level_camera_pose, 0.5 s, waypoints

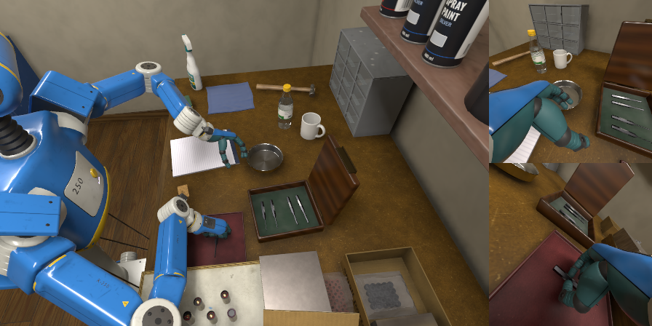R -139 892 426, 1 100 0, 100 0 -3, 2, tips 18 32 106, 19 54 107, 7 44 67. L -71 752 656, 34 78 -52, -64 -21 -74, 70, tips 15 -4 125, 21 -89 125, 4 -89 125. Base. Camera 892, -4 76 65, 100 6 0
R465723356501600500600500497002t500500500i500500500m500500500 L482688414534578448436479426070t500500500i500500500m500500500 B500500500

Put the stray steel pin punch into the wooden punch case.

R467716357500600500600500497000t500503499i501495498m500501498
